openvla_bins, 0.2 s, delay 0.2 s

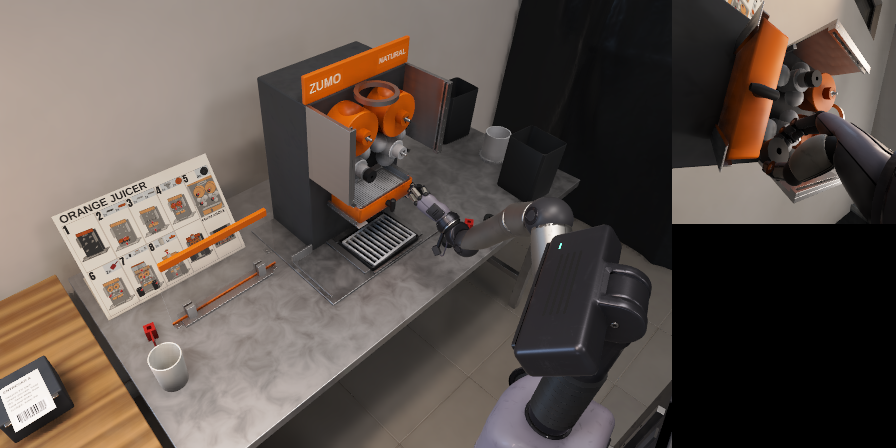R 226 -89 1354, -15 -60 78, -76 -43 -48, 27, tips 12 19 104, 20 58 106, 5 58 105, -9 36 48. Base. Camera 1775, 0 -74 -68

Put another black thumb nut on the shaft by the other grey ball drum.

125 114 118 145 128 91 39 128 128 128 128 128 128 128 128 128 128 128 128 128 128 128
